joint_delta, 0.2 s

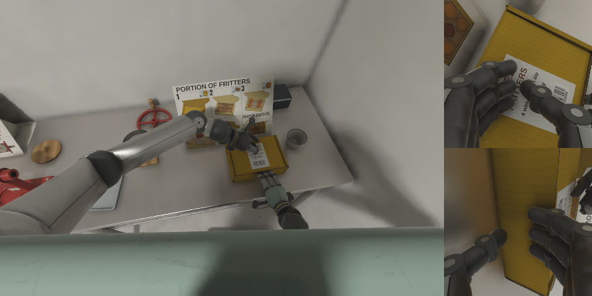R joints -3 49 -74 108 48 -21 33, 405 -180 870, 84 21 -50, 48 12 87, 22, tips 0 -21 145, 23 19 147, 0 19 147, -23 19 147. L joints 44 15 -68 79 -44 -21 150, 532 -144 931, 18 -64 -74, -88 -45 17, 3, tips 0 11 145, 23 -10 146, 0 -9 146, -23 -10 146. Torso joints 905. Base. Camera 121 -3 1615, 51 -1 -86, -2 -100 0

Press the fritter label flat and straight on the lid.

R501500500498498500502501t500500500i500499500m500499500r500501500 L471513489560515460514501t500500500i500501500m500500500r500500500 B500500500
